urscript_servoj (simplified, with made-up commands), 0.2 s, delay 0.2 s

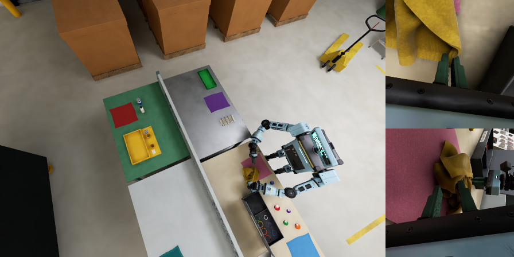R joints 45 41 -60 93 -72 41 -162, 434 -78 64, 11 88 -46, 5 46 89, 30. L joints 80 13 -91 45 -101 71 -142, 584 163 15, 0 -1 -100, -9 100 -1, 7. Torso joints 502. Base. Camera 1315 23 1970, -14 -34 -93, -96 27 5
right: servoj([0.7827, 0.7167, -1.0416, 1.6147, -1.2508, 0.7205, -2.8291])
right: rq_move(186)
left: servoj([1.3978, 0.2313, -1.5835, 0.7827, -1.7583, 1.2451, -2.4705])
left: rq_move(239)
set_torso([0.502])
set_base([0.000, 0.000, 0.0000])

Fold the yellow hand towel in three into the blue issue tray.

right: servoj([0.7732, 0.6758, -1.0438, 1.5954, -1.2834, 0.7115, -2.9356])
left: servoj([1.3937, 0.2265, -1.5846, 0.7749, -1.7579, 1.2420, -2.4734])
left: rq_move(241)
